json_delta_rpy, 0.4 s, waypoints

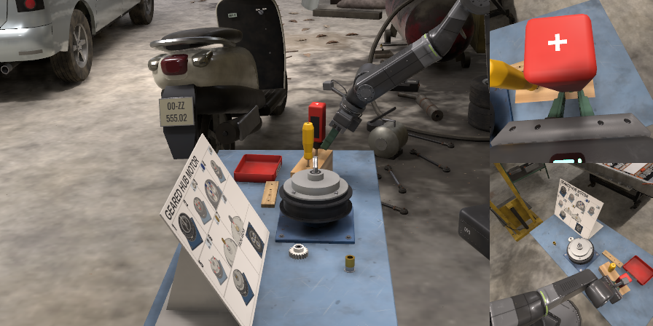R 461 -352 111, 41 -31 -86, -60 -80 0, 24. Base. Camera 1152 1338 806, -24 -89 -38, -96 27 -4

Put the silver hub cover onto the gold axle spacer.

{"arm": {"position": {"x": -25.3, "y": 20.7, "z": 44.7}, "rotation": {"roll": 4.6, "pitch": 5.6, "yaw": 0.2}}, "base": {"forward": -0.2, "left": 0.1, "turn_left": 0.0}}
